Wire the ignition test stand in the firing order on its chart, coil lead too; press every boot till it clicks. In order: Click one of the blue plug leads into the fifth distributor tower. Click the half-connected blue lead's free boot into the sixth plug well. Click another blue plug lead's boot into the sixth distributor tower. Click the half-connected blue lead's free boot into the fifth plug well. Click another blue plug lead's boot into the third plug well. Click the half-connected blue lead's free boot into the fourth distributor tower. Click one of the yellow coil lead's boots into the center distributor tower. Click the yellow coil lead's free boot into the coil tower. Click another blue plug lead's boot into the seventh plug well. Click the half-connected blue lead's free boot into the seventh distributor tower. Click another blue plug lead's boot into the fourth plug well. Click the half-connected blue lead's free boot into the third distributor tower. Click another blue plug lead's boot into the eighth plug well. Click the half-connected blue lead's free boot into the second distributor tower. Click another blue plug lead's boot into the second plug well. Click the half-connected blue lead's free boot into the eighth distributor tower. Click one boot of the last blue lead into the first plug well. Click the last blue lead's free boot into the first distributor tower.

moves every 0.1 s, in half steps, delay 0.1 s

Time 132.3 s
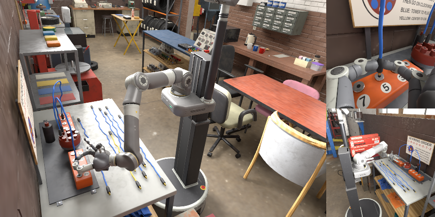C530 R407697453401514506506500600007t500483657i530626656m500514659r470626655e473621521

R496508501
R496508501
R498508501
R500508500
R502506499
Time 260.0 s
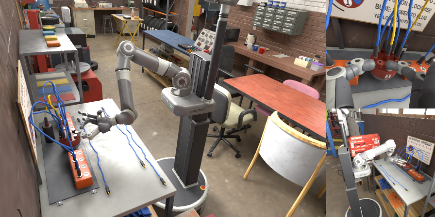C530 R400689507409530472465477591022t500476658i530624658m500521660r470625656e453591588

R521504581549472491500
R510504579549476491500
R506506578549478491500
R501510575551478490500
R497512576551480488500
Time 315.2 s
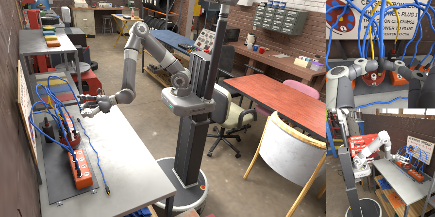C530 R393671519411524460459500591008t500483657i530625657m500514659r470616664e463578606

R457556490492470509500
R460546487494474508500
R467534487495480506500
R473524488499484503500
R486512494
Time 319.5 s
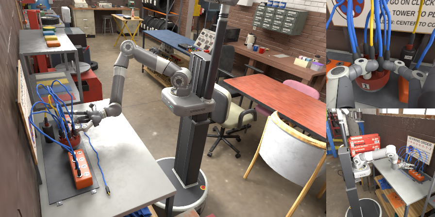C530 R382692515423514437437501578007t500483657i530625657m500514659r470617664e451602613

R503500501t500498500m500501500
R505498503t500497500m500502500
R514494510500498500500t500497499m500503499
R525488519503496501500t500496500m500505499r500503498e514474510
R541480529506494500500m500505500r500505495
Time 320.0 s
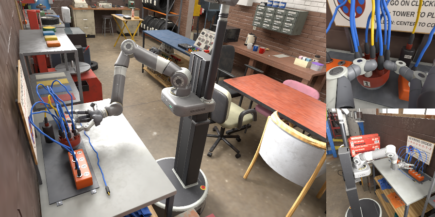C530 R385691518424514436436500577015t500479657i530625657m500518659r470617664e452599615

R556470531511492501500r500506495
R575460527516486505500t500498501r500506495
R594452512519480509500
R601454481524476511500r500502498
R600464450529472512500
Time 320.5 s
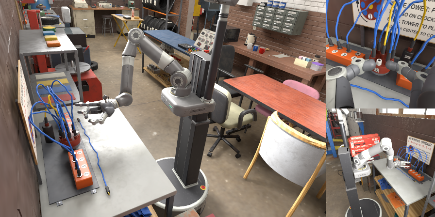C530 R408680521433521429426485565021t500477658i530625657m500521660r470624658e465579615

R592480425531470511500e544428425
R583490411531470511500r500502498e538442415
R576500403533472511500r500503497e536452409
R569506401535474510500e540458406
R566510402536476508500
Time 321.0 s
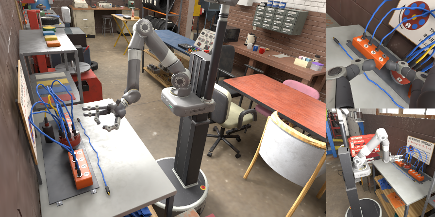C530 R430679496450538422415460535021t500476658i530625657m500521660r470622659e475563592

R562514403537480505500
R558518404538480501500
R553520403539480496500
R547520410539480492500
R541522416538480488500e534500428
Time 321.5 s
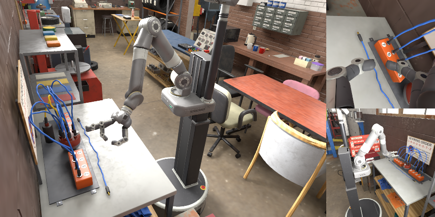C530 R445685470466565432411455502022t500476658i530625657m500521660r470622659e487558569

R532526423538482486500e525510427
R525530427537482484500
R520534429534480483500
R512538433535482485500e506544412
R503544442536484487500e498558413
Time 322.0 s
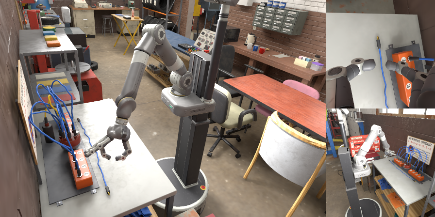C530 R452694449488587453408472472022t500476658i530625657m500521660r470622659e491565546

R494550447534484489500e492570414
R487552454531486492500
R481554460528488495500
R475550468524488497500
R476544476518490498500
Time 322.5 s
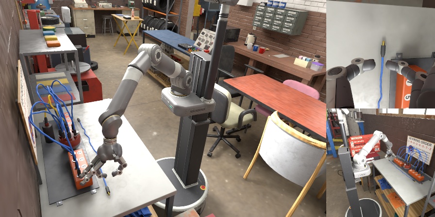C530 R448709438500598480412490454022t500476658i530625657m500521660r470622659e487587525

R486526488510496499500
R495508497
R499498503499500503500
hold
hold
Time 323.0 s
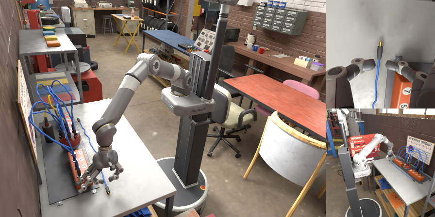C530 R446712436500599484413493452022t500476658i530625657m500521660r470622659e487593522

hold
hold
R505516490500504500500
R509532481502506499500
R509538481502506499500
R505534490500504500500
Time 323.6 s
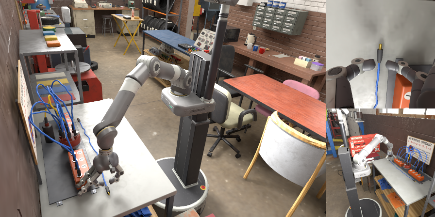C530 R448717434500599485411493454022t500476658i530625657m500521660r470622659e488598518

R503526497
R501520497498502501500
R499518498
R502516499
hold
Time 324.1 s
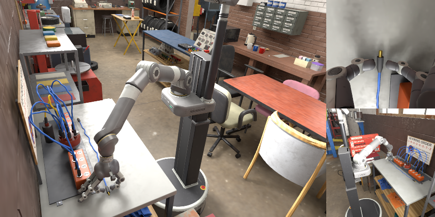C530 R448723433500599485410493456022t500476658i530625657m500521660r470622659e487602517

hold
R500502500
hold
Rt500504501m500495501r500503498
hold
Rt500504501m500495500
Rt500503500m500494499
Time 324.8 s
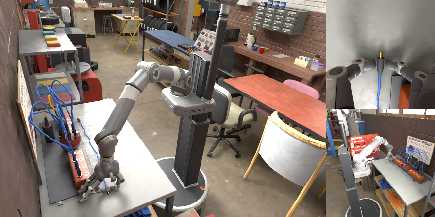C530 R448724432500599484410493456014t500480657i530625657m500517661r470624658e487602517

R498502501t500503500m500494499
Rt500503498i500498502m500491496r500498502
Rt500509495i500494505m500484490r500493506
Rt500513491i500493506m500477484r500493506
R501500496t500513492i500493506m500478485r500492506
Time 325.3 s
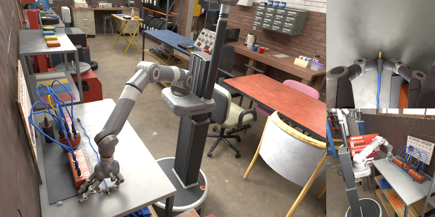C530 R448724432500599484410493456009t500482657i530621660m500514660r470621660e487602517

R508498487t500514493i500492506m500477486r500492506
R512498479i500492506r500492506
R515500474i500492506r500492506
R510500478i500492505r500492505
R505500490i500495503m500476485r500492505
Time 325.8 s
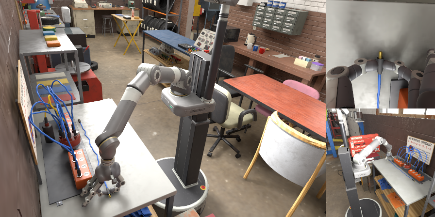C530 R451724428500599484410493456008t500483656i530610669m500514660r470612667e489605514

Rr500492505
Ri500496502r500492505
hold
Rt500507496i500498501m500487493r500496502
Rt500500499i500503499m500499500r500501499
Rt500498500m500501500
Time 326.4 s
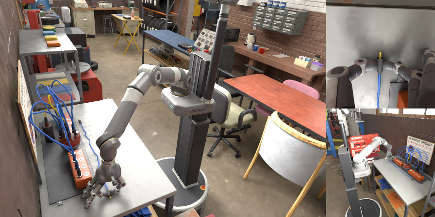C530 R451723427499599484410492456009t500482657i530604672m500514660r470609668e490605514

Rt500497500m500502500
Rt500497500i500500499m500503499
Rt500495500i500505496m500506499r500502499
Rt500496501i500507495r500506496
Rt500498501i500517487m500503500r500508494
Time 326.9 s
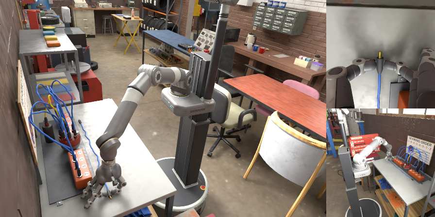C530 R451723427499599484410492456019t500477657i530605672m500519660r470612667e490605514

Rt500500501i500514489r500512490
Ri500510492r500509493
R497500505i500506495
R492500515500504500500
R490502520500506500500
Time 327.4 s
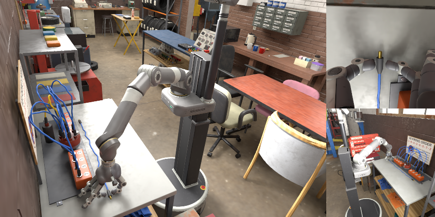C530 R451724428500599484410493457021t500477657i530614666m500521660r470625657e489604515

R490504520500506500500t500500501
R493506517500504500500i500506495
R495504510500502500500
Rt500499501
Ri500505496
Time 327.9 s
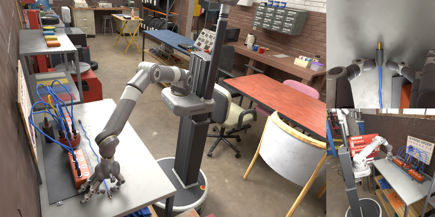C530 R449724432499599484408493461020t500478657i530616665m500521660r470625657e488602516

Rt500498501i500505496
Rt500504501i500508493m500496500
hold
Rm500495500
Rt500503500m500495500
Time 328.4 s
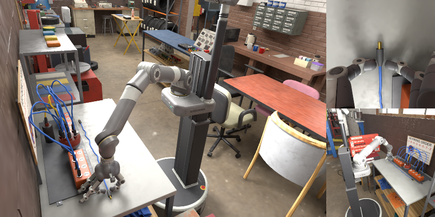C530 R449724432499599484408493461014t500481657i530621660m500518660r470625657e488602516

Rt500503500m500495500
Rm500495500
Rt500498501m500499500
R499504498t500503498i500501499m500491495r500498502
Rt500509494i500498502m500483489r500494505
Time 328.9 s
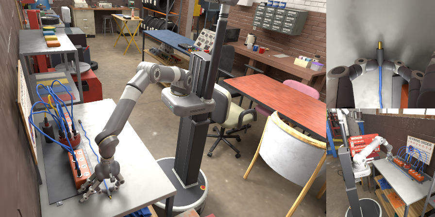C530 R449724432499599484408493461007t500482657i530621660m500513660r470624657e488602516

R502504499t500514492i500494505m500478485r500491507
Rt500515492i500492506m500478486r500492506
Ri500492506r500492506
Ri500494504m500478486r500492506
Ri500494504m500477486
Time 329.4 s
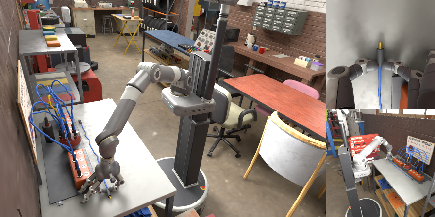C530 R448724432498599484408492461004t500484657i530612667m500512659r470620661e488602516

Rt500515492i500494504r500492506
Ri500511492r500510491
Ri500511492m500477485r500513488
Rt500514492
Ri500507494r500503497
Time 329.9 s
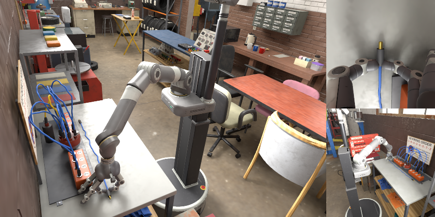C530 R449724432499599484408492461004t500484657i530617663m500512659r470629653e488602516

Ri500507493r500497503
Ri500507494r500496504
Rr500497503
hold
hold
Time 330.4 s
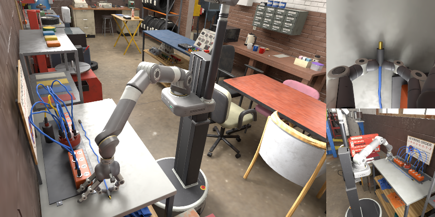C530 R449724432499599484408493461004t500484657i530626656m500512659r470627655e488602516

hold
R501476502499494503500
R499446509498486507500
R489420524495476516500
R482416541493468523500
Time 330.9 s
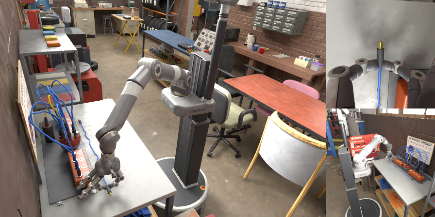C530 R448714434495598482414486451004t500484657i530626656m500512659r470626655e490592520

R476426550492462528500
R475442554491458530500
R476454556489458533500
R476462556490460535500
R474470556491460537500
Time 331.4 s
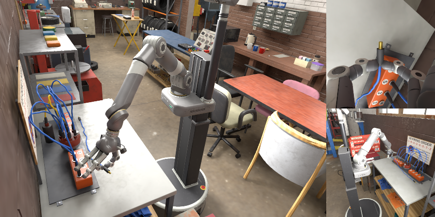C530 R440697450473590465451456425004t500484657i530626656m500512659r470626655e495570536

R475476554491460537500
R474478556491460537500
R471478560493462538500
R467478563498464540500
R465480563501466544500
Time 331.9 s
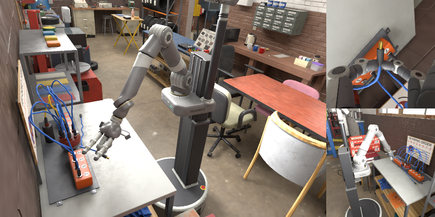C530 R432690466459574447501443418004t500484657i530626656m500512659r470626655e503561543

R463482562506470546500
R460482559511474547500
R456486554514480550500
R450488547516484552500
R442492535519490553500
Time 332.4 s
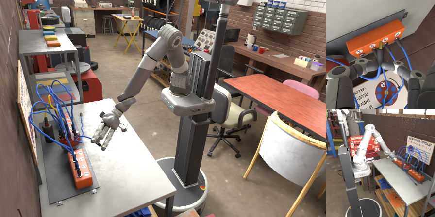C530 R421686480443560444540460417004t500484657i530626656m500512659r470626655e514563534

R433496525519494553500
R424502505516496550500
R420508485512498544500
R431516475506498534500
R449518472503498522500
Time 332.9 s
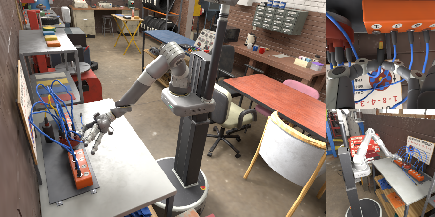C530 R401687481425540447555492417004t500484657i530626656m500512659r470626655e515582515

R461516477500500515500
R471514482499500511500
R484510490
hold
hold
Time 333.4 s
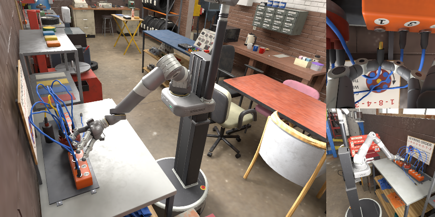C530 R395689477423535447556497417004t500484657i530626656m500512659r470626655e513591510

hold
R497506499495500506500
R495510497493500511500
R493510498492500513500
R493510498492502515500
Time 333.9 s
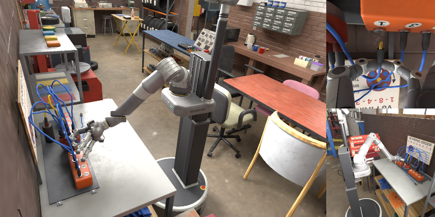C530 R394690476421527445556497417004t500484657i530626656m500512659r470626655e512596507

R496512499494502514500
R496512499493500513500
R496514499493500513500
R496516499493500511500
R499514498
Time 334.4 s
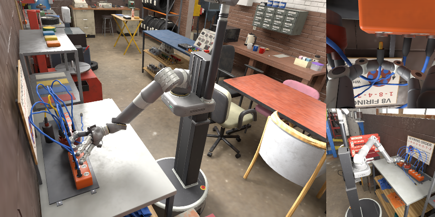C530 R393694476418514445555498417004t500484657i530626656m500512659r470626655e511607503

R500510500
R499508503
R499508503
R500508500
R500506500
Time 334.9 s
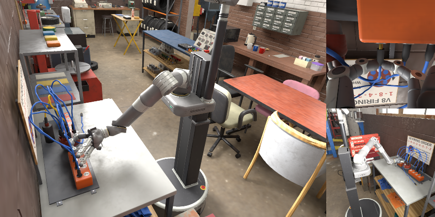C530 R392696476418514445556498417004t500484657i530626656m500512659r470626655e510609503

R501508502
R501508502
R501508502
hold
hold
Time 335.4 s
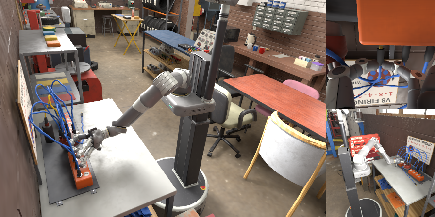C530 R393697476418514445556498417004t500484657i530626656m500512659r470626655e510610503

hold
R503510503
R503516503
R503520503
R503526503
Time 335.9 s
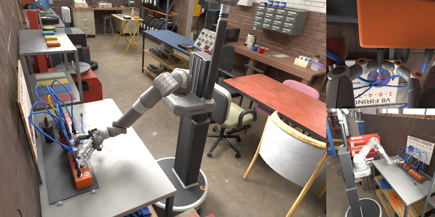C530 R393698476418513445556498417004t500484657i530626656m500512659r470626655e509611502

R501528502
R500526500
R501526502
R501524502
R501516502
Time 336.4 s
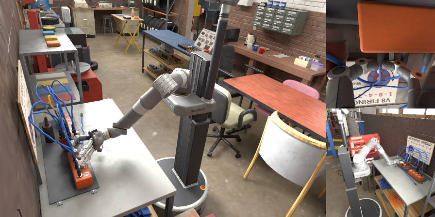C530 R393699476418513445556498417004t500484657i530626656m500512659r470626655e509613502

R501510502
R501508502
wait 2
R501504502t500491501i500499501m500511501r500498502
R501502504t500490501m500513501
R503500503t500489501m500514500
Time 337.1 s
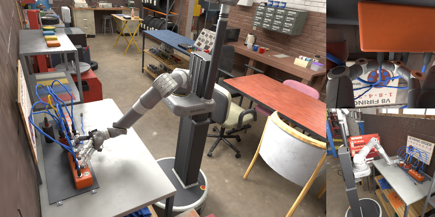C530 R393699476418514445555498417009t500482657i530625657m500515659r470626656e509612502

R505498503t500493501m500507500
R514496512501498497500m500499500
R526492523506494492500
R538486540513492488500t500499500
R543482558516490484500t500502500
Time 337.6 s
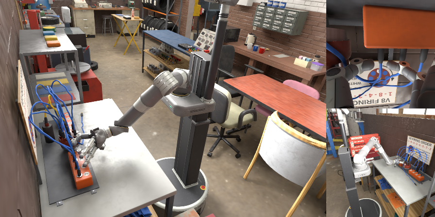C530 R398698480420519443558499418025t500474658i530625657m500522660r470624657e511604504

R533482584523488480500t500503500
R515484607529484478500e478426545
R496488614531482478500e463440547
R481492613531480480500e450456547
R468496611534476481500e440472544
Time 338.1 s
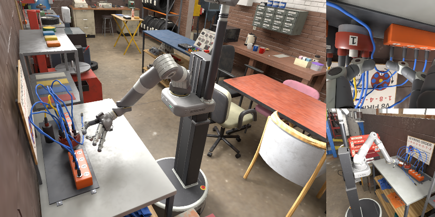C530 R403695506434546441569506427022t500476658i530625657m500522660r470624657e504588515

R460498611534472481500e433488540
R452500614536468482500e426504538
R448502615538466482500e422520537
R447504611540464481500e421532535
R448506609540462481500e421542535
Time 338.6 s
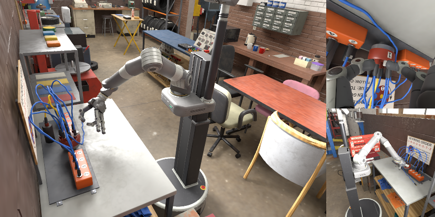C530 R393695536460574446588513454022t500476658i530625657m500522660r470624657e484590526

R449506604538462482500e423548537
R452508599539464484500
R452512595539464485500
R454516592539462485500
R454520592540462487500
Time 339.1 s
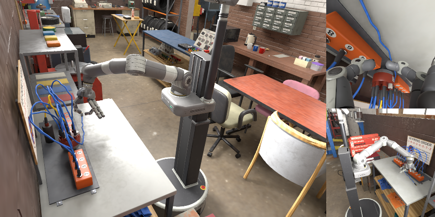C530 R380698565491595469600508493022t500476658i530625657m500522660r470624657e465604538

R456526587539464492500e454574527
R460532578539466496500
R466538565539466498500
R475544546534470502500
R483544524528474504500
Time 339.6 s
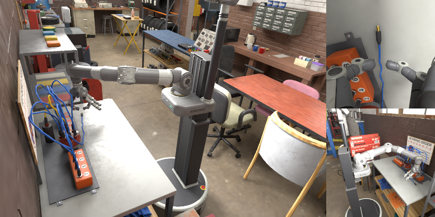C530 R370707588504600504596495528022t500476658i530625657m500522660r470624657e456624542

R492526509518484503500
R497508499
hold
hold
R499502498
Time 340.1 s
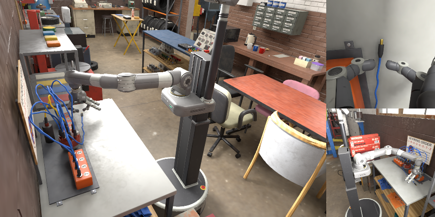C530 R368711590502599515593493537022t500476658i530625657m500522660r470624657e457628540

hold
R499502498
hold
hold
hold
R499518511500504500500
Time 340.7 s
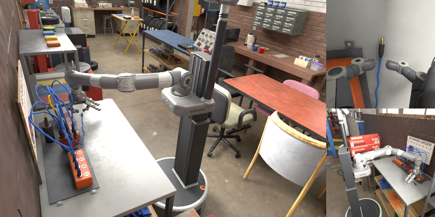C530 R368712590501599515593493537022t500476658i530625657m500522660r470624657e457629540

R498534521502506499500
R499538523502506499500
R500532513
R501528504
R500524500
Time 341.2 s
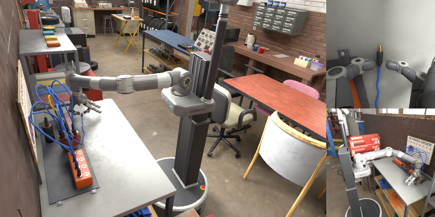C530 R368720594502599516594493533022t500476658i530625657m500522660r470624657e455634542

R498518501
R499514503
R501508502
hold
hold
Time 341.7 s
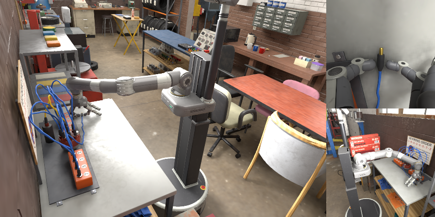C530 R368724594502599516594493533021t500477657i530625657m500522660r470624657e455635543

Rt500503501m500495500
hold
Rm500495500
R503504501t500503500m500495500
Rt500503500m500495500
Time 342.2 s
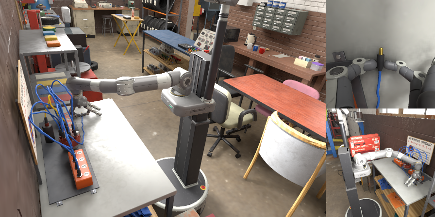C530 R368724594502599516594493533013t500480657i530625657m500516660r470624657e455635543

Rt500499500m500499500
Rt500503498i500498502m500492495r500498501
Rt500509495i500495505m500483489r500495504
Rt500514492i500491508m500477485r500493506
R502502499i500491507m500479487r500492506
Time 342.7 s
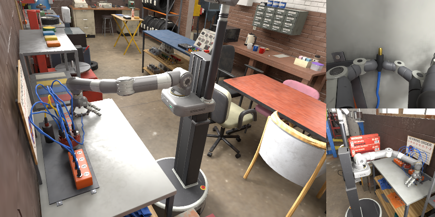C530 R368724594502599516594493533008t500481656i530620661m500513658r470620661e455635543

Rt500515493i500492506m500478487r500492506
Ri500492506r500492506
Rt500514493i500492505r500492505
Ri500493505r500492505
Rr500492505
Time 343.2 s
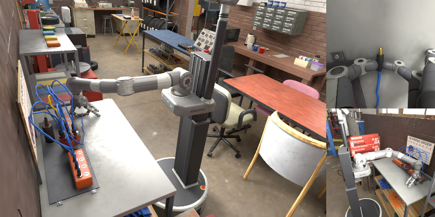C530 R368724594503599516594492533007t500482656i530607671m500513659r470612667e454635543

R497488499500502500500i500496502r500492505
R500464500498506501500i500501499r500492505
R501434502499510503500i500502499r500492505e503464497
R503406501497514503500i500498501r500492505e504450499
R501390497492520502500i500497501r500493504
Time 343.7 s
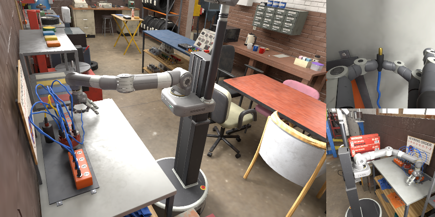C530 R368710594503599514596494526007t500482656i530606671m500513659r470602673e455628543

R503380497489526504500i500499500r500496502
R507374496485532507500i500498501
R511372488480536510500i500495503r500499500
R517378476476536512500
R525386459473538513500i500497501r500498500e544410494
